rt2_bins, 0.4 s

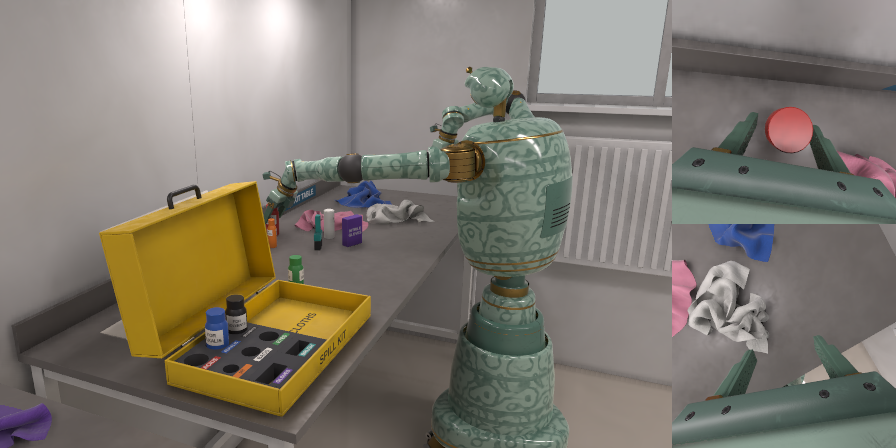R 439 -184 196, 26 0 -96, 0 -100 0, 80. L 725 431 69, 49 11 -86, 22 -98 0, 71. Base. Camera -870 1706 667, 67 -68 -30, -71 -70 -1

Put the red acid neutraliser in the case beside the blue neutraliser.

0 128 128 128 128 128 128 69 128 128 128 128 128 128 195 128 128 128
